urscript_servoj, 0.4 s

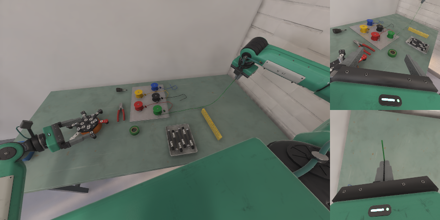R joints 68 87 -62 108 -117 89 96, 516 -626 263, 25 -40 -88, -95 -26 -16, 1. L joints 1 36 7 118 96 -69 131, 510 248 189, 39 -87 -30, -91 -41 1, 110. Torso joints 655. Base. Head -20 50. Camera 125 -27 641, 60 -22 -77, -34 -94 0
servoj([1.1917, 1.5238, -1.0903, 1.8764, -2.0408, 1.5580, 1.6713]) # right
rq_move(252) # right
servoj([0.0246, 0.6260, 0.1281, 2.0595, 1.6836, -1.2058, 2.2816]) # left
rq_move(0) # left
set_torso([0.655])
set_base([0.000, 0.000, 0.0000])
set_head([-0.3451, 0.8742])

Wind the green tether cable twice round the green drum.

servoj([1.3915, 1.4665, -1.0124, 1.9640, -1.9462, 1.6321, 1.5590]) # right
rq_move(255) # right
servoj([0.0228, 0.6234, 0.1271, 2.0555, 1.6825, -1.2060, 2.2761]) # left
set_torso([0.657])
set_base([0.000, 0.000, 0.0001])
set_head([-0.3430, 0.8746])
